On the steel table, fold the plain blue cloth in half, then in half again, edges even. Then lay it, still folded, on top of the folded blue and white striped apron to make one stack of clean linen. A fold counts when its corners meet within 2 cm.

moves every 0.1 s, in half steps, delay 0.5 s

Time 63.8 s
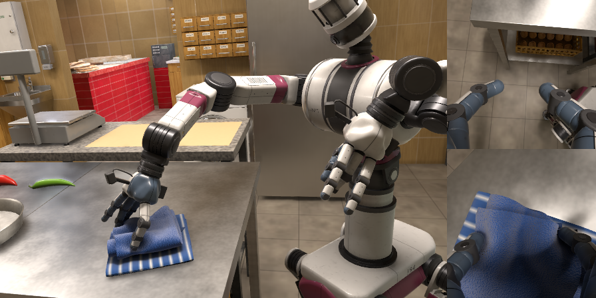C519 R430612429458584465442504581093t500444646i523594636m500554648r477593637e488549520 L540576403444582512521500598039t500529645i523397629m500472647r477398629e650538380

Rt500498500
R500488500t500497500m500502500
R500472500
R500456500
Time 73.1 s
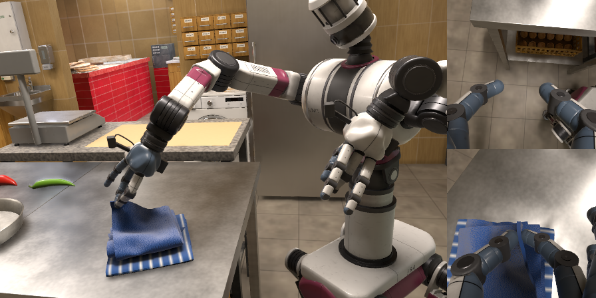C519 R427592440440578481465496594000t500488646i523577645m500505648r477584643e491534522 L540576403444582512521500598039t500529645i523397629m500472647r477398629e650538380

R530412507493490512500r500498501
R530410507493492512500
R531410505493492512500
R528412506493492512500
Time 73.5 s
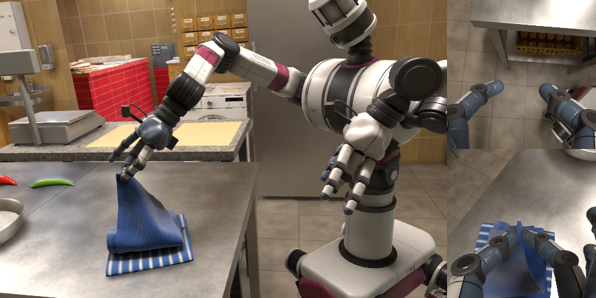C519 R434575439434570472460500592000t500488646i523577645m500505648r477580644e493522530 L540576403444582512521500598039t500529645i523397629m500472647r477398629e650538380

R529412509493490512500
R530412512493490512500
R530412516493490512500
R527414521493492512500
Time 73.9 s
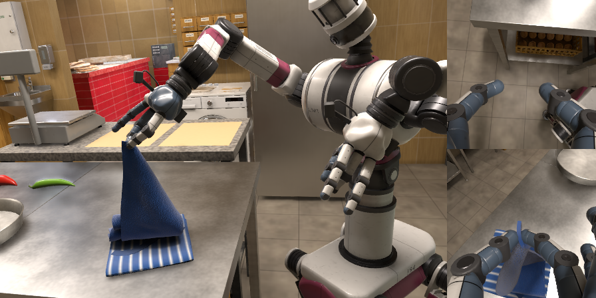C519 R440557441430562464454501589000t500488646i523577645m500505648r477578645e496511538 L540576403444582512521500598039t500529645i523397629m500472647r477398629e650538380

R528414524493492510500
R529414527493492510500
R529416527493490510500e509486546
R530420528494490511500e494502545
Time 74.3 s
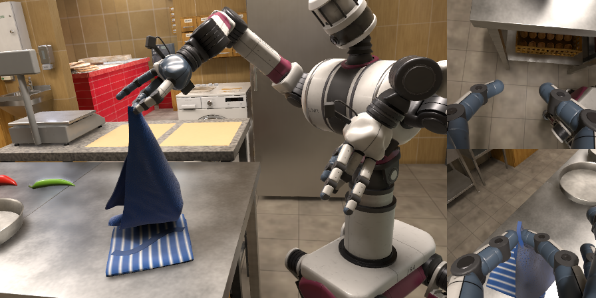C519 R446538443427553456449500586000t500488646i523577645m500505648r477577645e500504546 L540576403444582512521500598039t500529645i523397629m500472647r477398629e650538380

R530430532495492509500e487512545
R536448535494492506500e486514547
R542466541495494504500e482520547
R550486547498494504500e478526545
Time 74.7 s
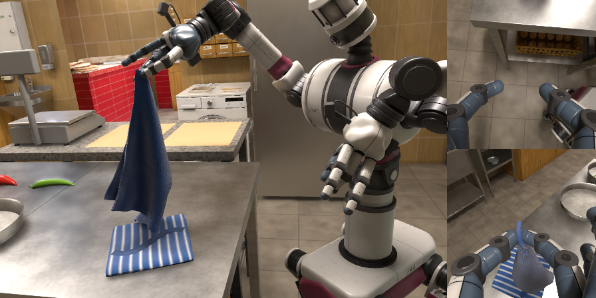C519 R452520448426545449443501582000t500488646i523577645m500505648r477577645e504498555 L540576403444582512521500598039t500529645i523397629m500472647r477398629e650538380

R552502551e487520550
R553508549501496498500e491518547
R556506548501494498500e490520544
R557510551501494498500e492520544
